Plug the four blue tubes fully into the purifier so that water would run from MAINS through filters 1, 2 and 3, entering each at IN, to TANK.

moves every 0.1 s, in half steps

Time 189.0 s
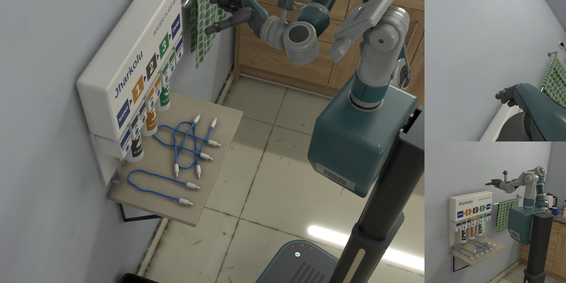C554 R500700482401516506505490599096t515488623i521606624m504606625r487607622l472604602e589676517

R499500496
B500499505
B501498519
B502496538
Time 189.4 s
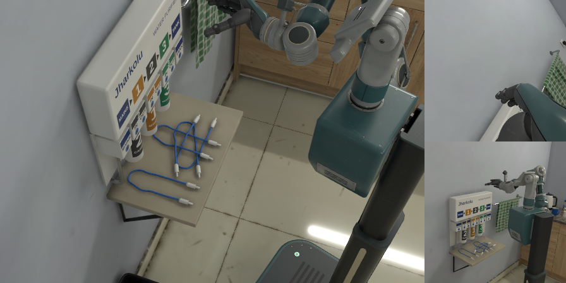C554 R499700479401516503501490599096t515488623i521606624m504606625r487607622l472604602e587676517

R501500497 B503495554
B504494563
B504494565
B504494561
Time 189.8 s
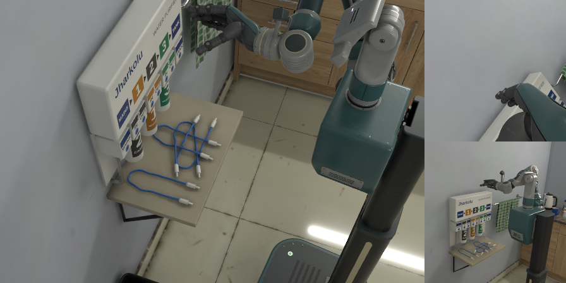C554 R493700466402516488486490598096t515488623i521606624m504606625r487607622l472604602e573676517

B503495550
B502497533
B500499514
hold
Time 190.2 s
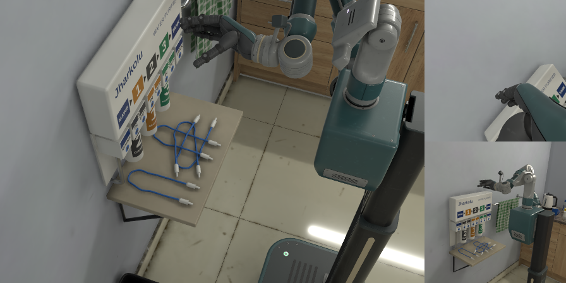C554 R490700456404516477475490596096t515488623i521606624m504606625r487607622l472604602e564676516

hold
hold
hold
hold
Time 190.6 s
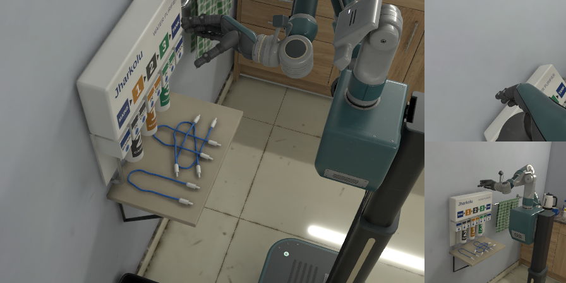C554 R490700457404516478476490596096t515488623i521606624m504606625r487607622l472604602e565676516

hold
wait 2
Ri499500500m500493500r500499500
Ri497500500m500467494r500480501l501492504
Ri495500500m501444473r501448487l503463506
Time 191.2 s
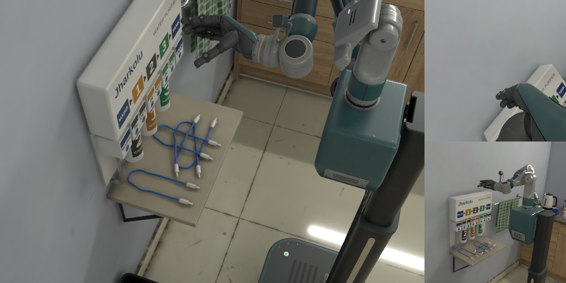C554 R490700457404516477476490596093t515488623i519606624m504586623r487595623l472600605e565676516

Ri495500500m502448456r502437457l507439486
Rm501470460r502456447l507444457
Rr502484459l505472452
Rr501498486l501496470
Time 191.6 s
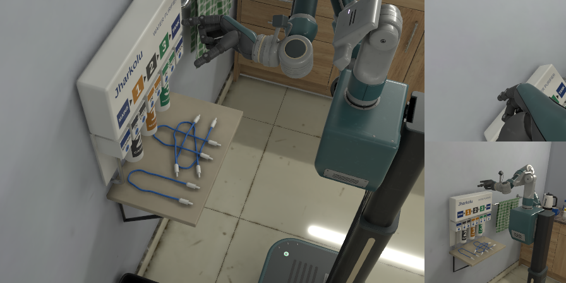C554 R490700457404516477476490596072t515488623i515605624m506544580r490540572l480537570e565676516

Rm501499494r500500498l500501493
R501500498t500501501i500494502m501500495r500500497l500500497
R491514511490498488500t500507502i500487502l500500498
R478530530477494473500t500512501i500484498m500500499
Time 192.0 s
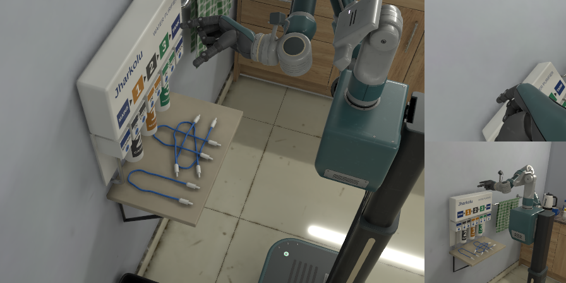C554 R489702458405520476474496597064t515491624i515596626m507544574r490540567l479539560e564677518

R467544548466490464500t500514501i500488496
R465554557461486462500i500491489
R466566561452480460500i501490484
R470580559446476460500t500501498i501489487e521606611
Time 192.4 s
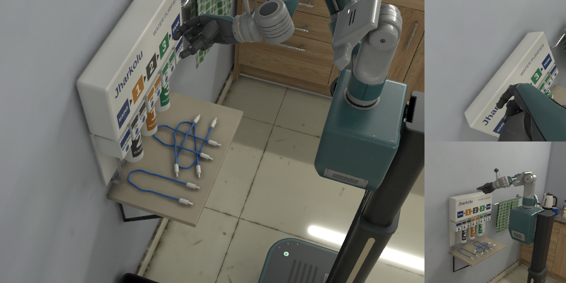C554 R482715470417534456467533589043t515503625i516580612m506543574r490540566l479539559e564692537

R474594560436472461500t500505494i501490493e536624610
R482606556426470464500t501511486i501490499e546640603
R492610549418470471500t501511483i501495499e559648591
R502610535412474479500t501510487i501494500e570642571
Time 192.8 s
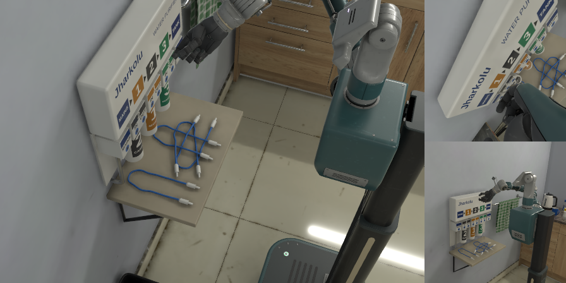C554 R479737480436519425465580549027t516515610i517570608m506543574r490540566l479539559e573719558

R509604522408482486500t500509494i500496500e572630549
R514598510407492491500t501510498i500496500
R515590500408504493500t500506499i500498499
R514584491412512493500t500497500i500499500
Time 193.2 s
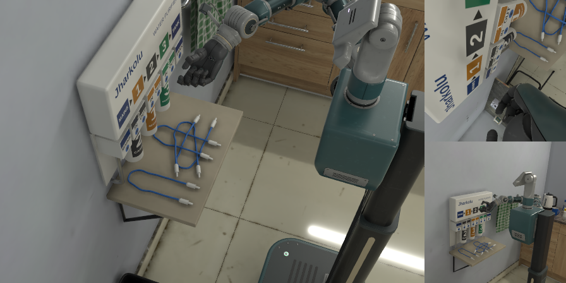C554 R481755483438471427470595488015t517525606i517566607m506543574r490540566l479539559e585743565

R510582486417522488500t500500499
R507582481419528483500t500503500e493544496
R504586472420534477500t500504500e460528491
R500596466423542467500t501504500
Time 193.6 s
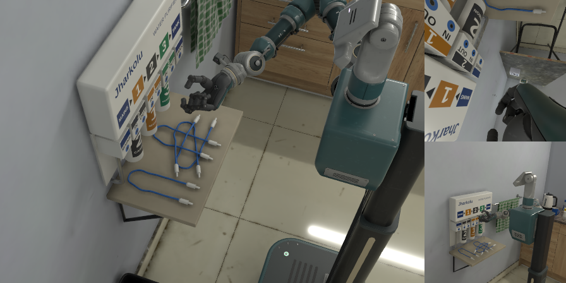C554 R481772481421449466474578443014t517526607i517566608m506543574r490540566l479539559e584753565

R501610462428546457500t501510496i502489495m500500498r500500498l500500499
R502618458433546452500t501500500i500500499m500500499r500500499
R504624451439548445500t500499500i500502500m500500501l500500501
R502624445448548441500t500497502m500500501r500500501l500500501e406580439
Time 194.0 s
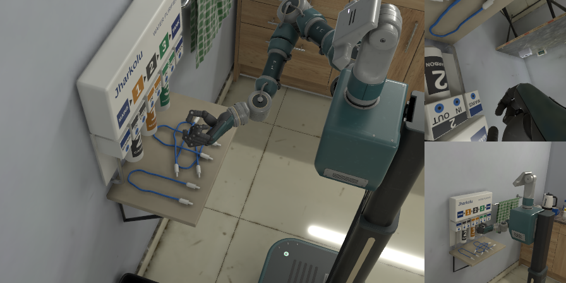C554 R481798474404477515474554420011t518528606i518565607m506543574r490540565l478539559e567768557

R498622440455546434500e404568427
R492618440458546431500e410560419
R486608446463548428500e419548418
R477600459466548425500e429530425
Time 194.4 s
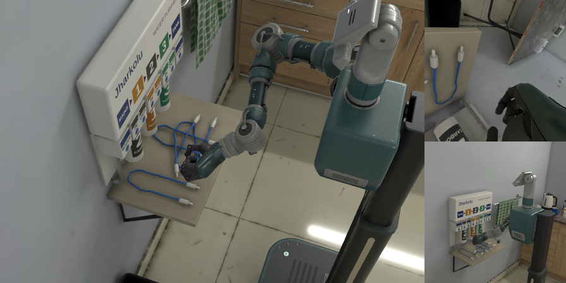C554 R479822465413525543471544415011t518528607i518566607m506543574r490540566l478539560e548781541

R472588477466546423500
R472580496464544423500
R477570513460542422500
R482566524456538424500
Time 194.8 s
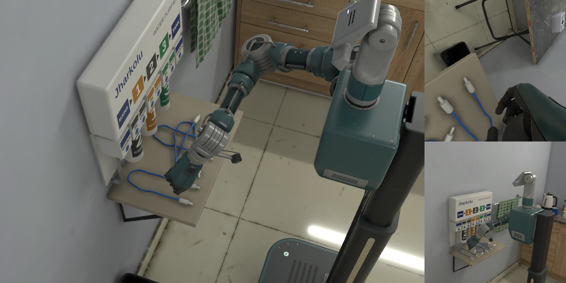C554 R474843465464579550465538414011t518528606i518566607m506543574r490540566l478539560e539783531

R490558528451534429500
R500554527447532437500
R508546525448528447500
R511538522451524456500
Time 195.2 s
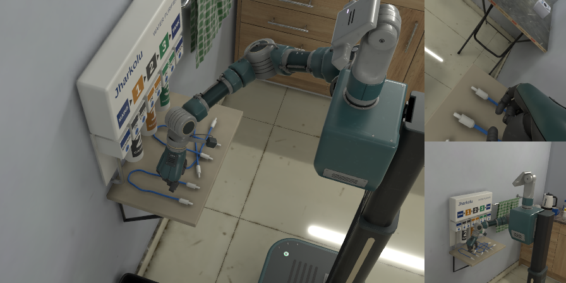C554 R476854470511597519460522411011t518528606i518566607m506543574r490540566l478539560e541787531

R512530517456520465500
R513526515460518471500
R514520512461516476500
R514516510463514480500
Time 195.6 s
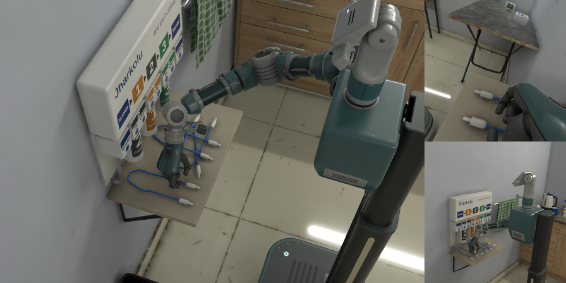C554 R479859472531594488452505413011t518528607i518566607m506543574r490540566l478539560e546794530

R511512507475510487500
R504506501489506493500
R501500496498502499500
hold
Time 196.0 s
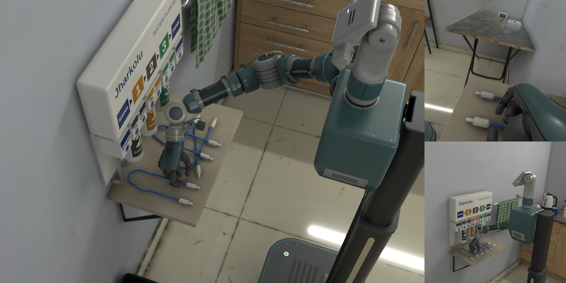C554 R480860472535591479448499414011t518528607i518566607m506543574r490540566l478539560e548797529

Rt500501500
R501510498i500499500
R502524493t501508497i501493497m500500498r500501498l501500499
R503530491502498499500t500502500i500497501m500501500r500501500l501500500
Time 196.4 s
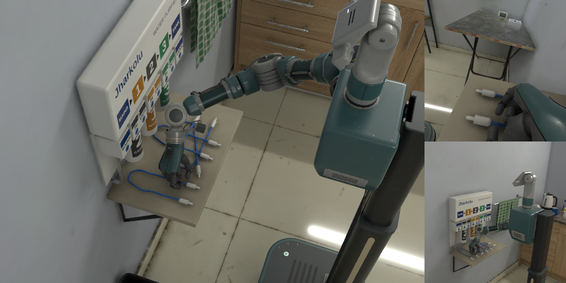C554 R480864472535591479449500414006t518532605i518562606m506543573r490540565l479539559e548798528

R502526493t500506497i500495498m500500499r500500499l500500499
R501518498t499496501i499502502m500500501r500500501l500500501
R502510499t499501501i500496501m500500501
R501504498
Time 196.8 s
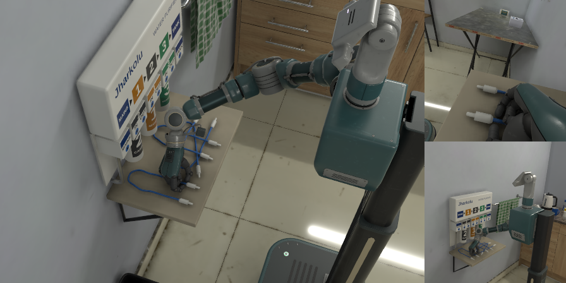C554 R480867472535591479449500414005t517533606i518561608m506543574r490540566l479539560e547799526

Rt500503501
Rt500503500i501495500
Rt500503500i501495500
Ri501495500
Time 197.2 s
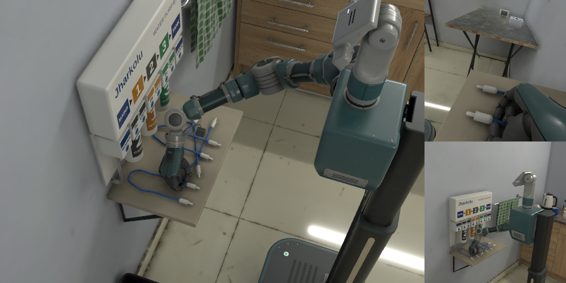C554 R480867472535591480449500414000t518536606i519555608m506544574r490540566l479539560e547799526

Rt500502501i500495500
R503498497t500503500
R504492499t500504500i501495499
R504482499500510500500i501497498e510492520
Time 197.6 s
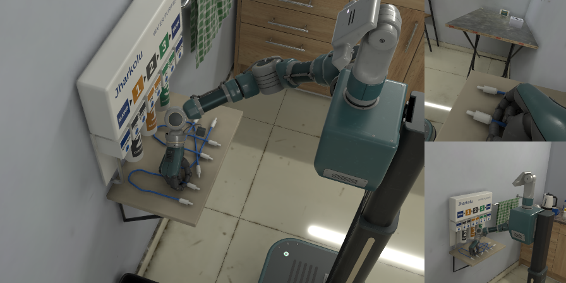C554 R480866472535591479449500414000t518536607i519554609m506544574r490540566l479539560e547799526

R506472498500524500500t500505497i501495496l500500499e526490536
R510468497500534500500t502516489i503484488m500500498r500500498l500500498
R513472496500536500500t502520487i504480485m500500497r500500497l501500497
R509482495500528500500t502516490i504484489m500500497
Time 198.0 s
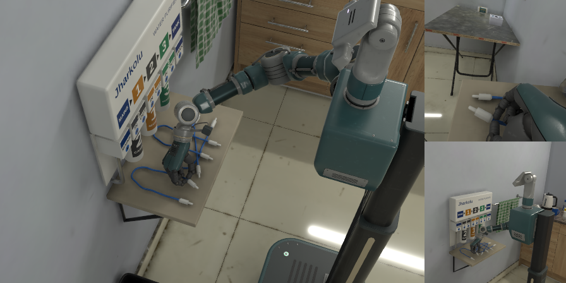C554 R481861471530592473433500426000t518538606i519553608m507544572r490540565l479539558e554797534

Rm500500497r500500497l501501497
R499498496t502516490i504483489m500500497r500500497
Rt502517489i504483488m500500497l500500498
R501498498t502518489m500500497r500500497l500500498
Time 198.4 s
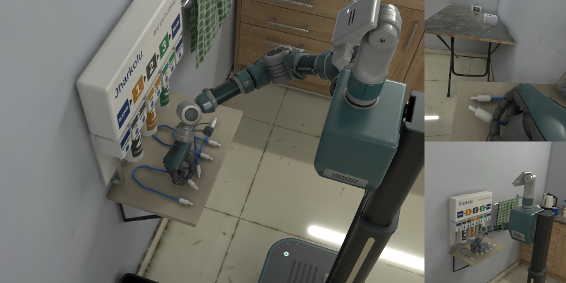C554 R482860471528591471428500430000t518538606i519553608m507544568r490540561l479540555e556797536

Rt502518488i504482487m500500497l500500498
R503494497t502519487i504481486m500500497r500500497l500501498
R511478495500504500500t503520486i505480485m500500497r500501497l500501498
R522458491500508500500m500500497l500501498
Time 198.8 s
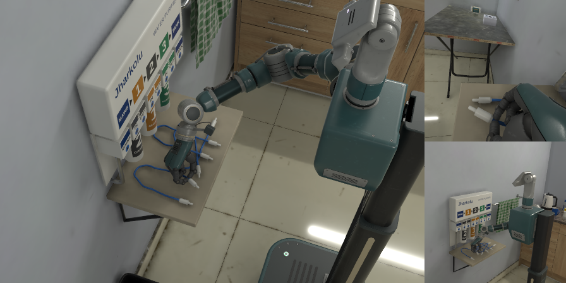C554 R483857470528591470427500431000t518538606i519552608m507544565r490541558l479541552e557797537

R534436488500510500500t503521486m500501498
R540424486502518499500i505480484r499501499l500501499
R539426492501532498500t503522484i505479483m500501499
R537438497501546496500t504525481i506476480r499501499
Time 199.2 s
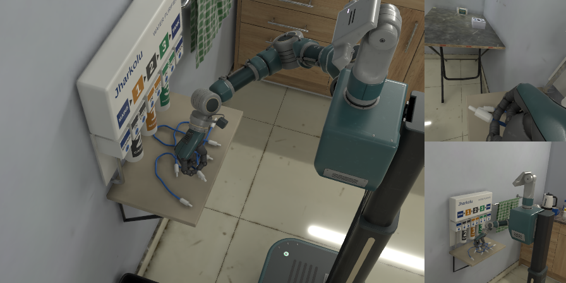C554 R490842469523592467416501445000t518538606i519552608m507545563r490542556l478542551e564791545

R532446503501560491500t505528478i507474477r500502499
R529450506501568491500t505530475i507472473
R528452508501570491500t505530474
R526454509499570490500i508472472
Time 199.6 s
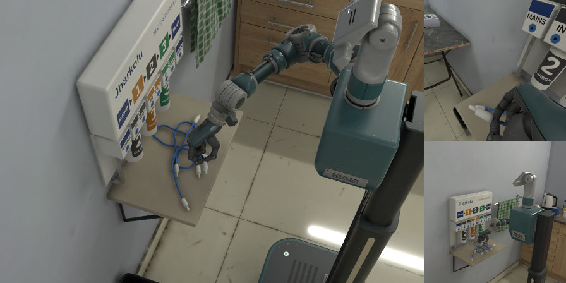C554 R496832470510591460401506489000t518539606i519553608m507545563r490543556l478542551e574789551

R518456511489566485500
R513460515479562479500e521500506
R508464519467556475500t505528476i508471474
R506464519460552472500t505525480i507473478m500500499r500500499l500500499
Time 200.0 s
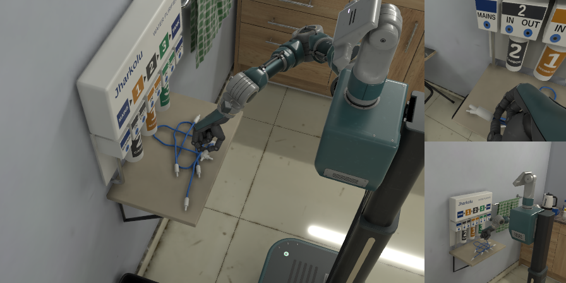C554 R498823473502581442407523529000t518540605i519554607m507545563r490543556l478542551e579790552

R506466519456552474500t504522484i506476482m500501498r500501498l500501498
R507466517456552474500t503518488i505479486
R509466516456550474500t502514491i504482489
R507466517456550474500i504483490r499500500
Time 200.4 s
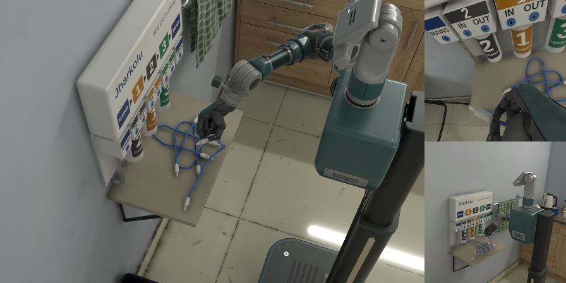C554 R499815477490559420429551548000t518539606i519553608m507546561r490544554l478543549e585790553

R505468517456550472500i504483489m500499501r499500501l500499501
R500470519458550473500
R482474529458550473500
R466480538456550474500m500500501l501500501e509496503
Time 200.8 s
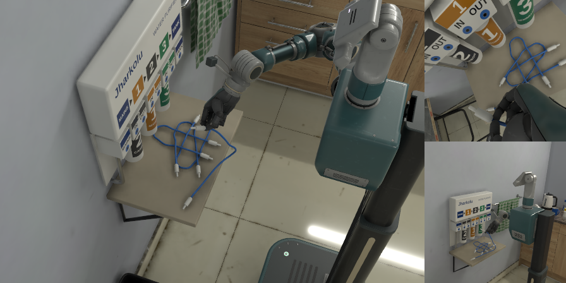C554 R496809482468537413459578548000t518539606i519552608m507545562r489544555l477542550e590789554

R451484544456550474500e498500501
R445486546459550475500t502517489i504483488e490506495
R444490544461546476500i504482487e485510492
R445494540469540480500t503521486i505479484r500499500
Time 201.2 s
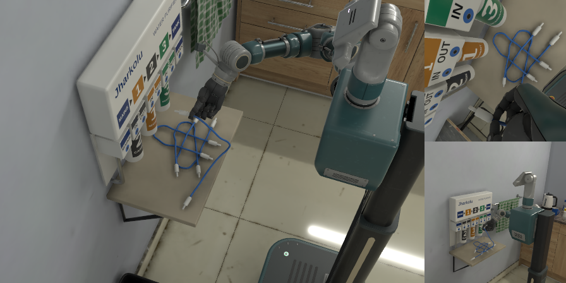C554 R484806492444520420489594531000t518539606i519552608m507545562r489544555l478542551e589790553

R444502530479526487500t504524482i506477480
R448510522488516493500t504525481i506475479
R458512513493508496500t503522485i505478483m500500499r500501499l500500499
R473508508498504499500t502518489i504482487
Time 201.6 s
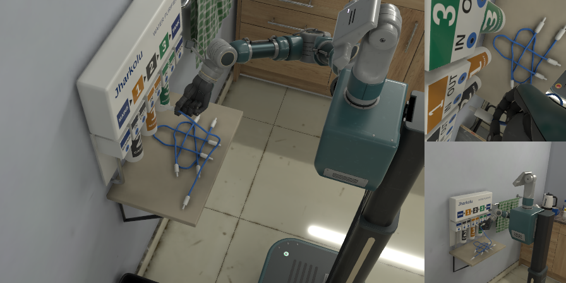C554 R474807497437516424496597523000t518539606i519552608m507545562r489543556l478542551e583793551

R488504502500502500500t502515490i504484489
Rt502516490l501500500
Rm500500501l501500501
Rr500499501
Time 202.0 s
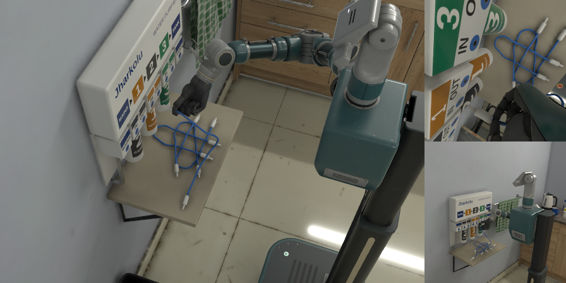C554 R472808498436516425497597523000t518538606i519552608m507545562r490544555l478542550e581793550

hold
hold
R503498497
R503498495
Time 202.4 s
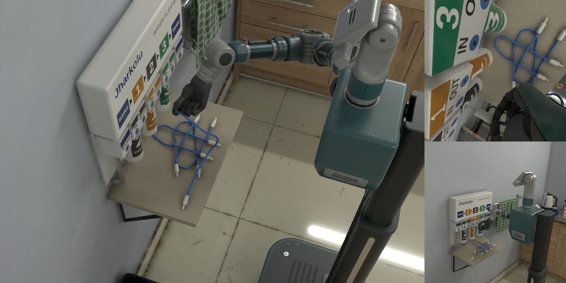C554 R473808498436516425497597523000t518538606i519552608m507545562r490543556l478542551e581793550

hold
hold
hold
R493496498498502494500
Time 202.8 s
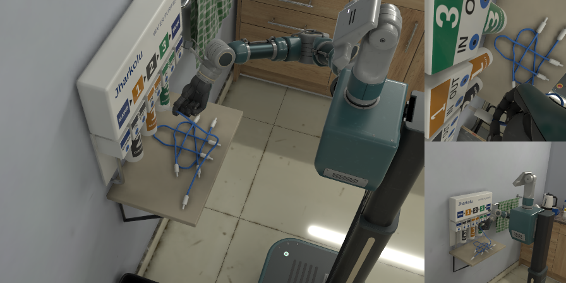C554 R473808497436516425497597523000t518538606i519552608m507545562r490543556l478542551e581793550

R487496500497502490500
R482496501
R482498503
R487498504
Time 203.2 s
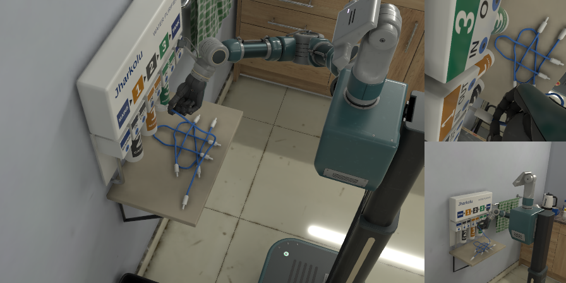C554 R469807498436517425501598522000t518538606i519552608m507545562r490543556l478542551e577793549

R490498503
R492498502
R490498501
R488498502
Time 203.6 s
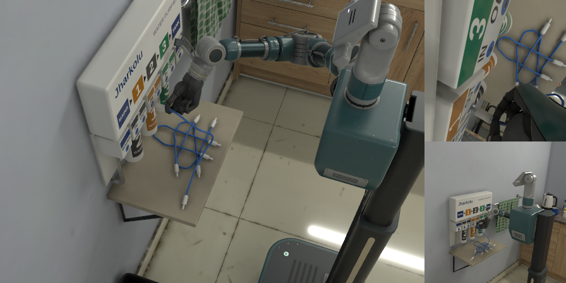C554 R467807499436517425501598522000t518538606i519552608m507545562r490543556l478542551e575793549

R485496505
R478494509500504500500t503519488i505481486
R472494513t503522485i505478483
R471496515t504525482i506476480
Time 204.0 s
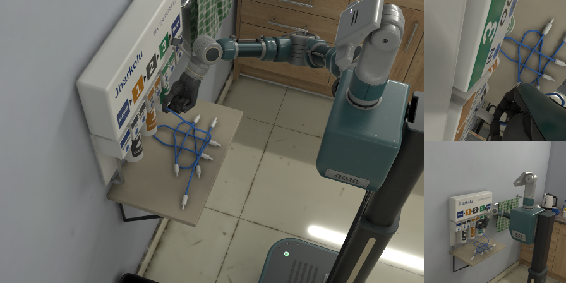C554 R465807500436518425502598521000t518539606i519552608m507545562r490543556l478542551e573793548

R466494519t505527478i507474476
R466494519501504502500t505529475i507472473
R474494516t506530474i508471472
R486496510
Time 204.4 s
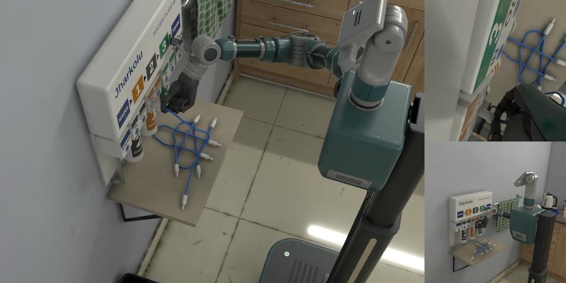C554 R464807500435518426502598521000t517541606i519554608m507545562r490543556l478542551e571793547

R497498505
R504500501i508469472
R508500498
hold
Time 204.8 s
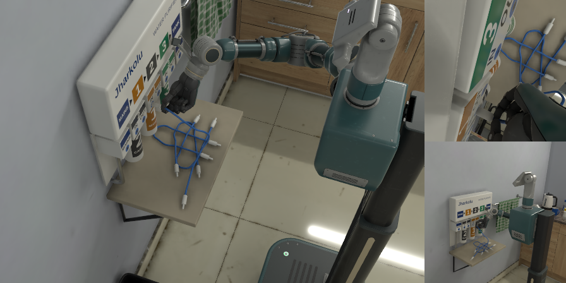C554 R464807500434517427502598521000t517541606i519555608m507545562r490543556l478542551e573793548

R504500499
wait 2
Rt505525478i507471475
Rt506527476i508470474
Rt504522481i506475479m500499502r500500501l501499501
R501500498t502508494i502490492m500499506r500498503l501498503
